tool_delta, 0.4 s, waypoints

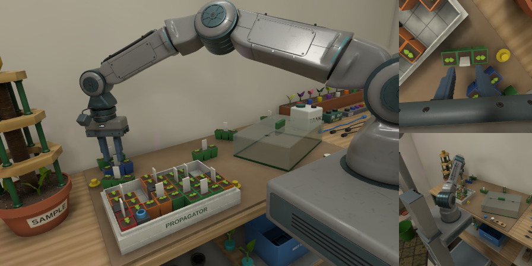R -282 305 690, 0 100 1, -99 0 14, 32. Camera 1206, -2 34 94, 100 7 0

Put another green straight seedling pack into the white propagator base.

R501499526500500501497
